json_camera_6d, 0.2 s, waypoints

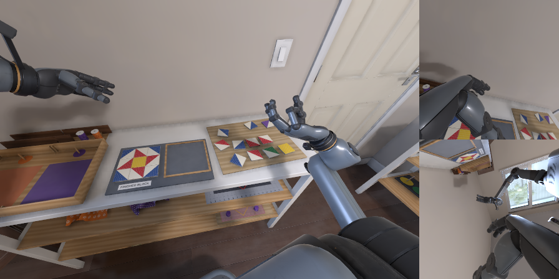R 219 -107 443, -31 -94 11, -91 26 -32, 83, tips 17 -3 123, 28 96 125, 6 97 124, -13 40 66. L -290 -130 424, 77 26 58, 42 48 -77, 96, tips 17 13 122, 29 -106 124, 6 -107 125, -18 -107 121. Camera 531, 0 -73 -68
{"right": {"position": [0.219, -0.107, 0.443], "rotation": [-0.270, 0.204, 0.941, -0.911, 0.262, -0.318], "gripper": 0.083, "thumb": [0.017, -0.003, 0.123], "index": [0.028, 0.096, 0.125], "middle": [0.006, 0.097, 0.124], "ring": [-0.013, 0.040, 0.066]}, "left": {"position": [-0.290, -0.130, 0.424], "rotation": [0.479, -0.837, -0.266, 0.415, 0.483, -0.771], "gripper": 0.096, "thumb": [0.017, 0.013, 0.122], "index": [0.029, -0.106, 0.124], "middle": [0.006, -0.107, 0.125], "ring": [-0.018, -0.107, 0.121]}}

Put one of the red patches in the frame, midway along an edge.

{"right": {"position": [0.224, -0.113, 0.466], "rotation": [-0.386, 0.349, 0.854, -0.900, 0.062, -0.432], "gripper": 0.083, "thumb": [0.017, -0.003, 0.123], "index": [0.028, 0.096, 0.124], "middle": [0.006, 0.097, 0.124], "ring": [-0.013, 0.040, 0.067]}, "left": {"position": [-0.290, -0.129, 0.424], "rotation": [0.479, -0.837, -0.266, 0.416, 0.483, -0.771], "gripper": 0.096, "thumb": [0.017, 0.013, 0.122], "index": [0.029, -0.106, 0.124], "middle": [0.006, -0.107, 0.125], "ring": [-0.018, -0.107, 0.121]}}
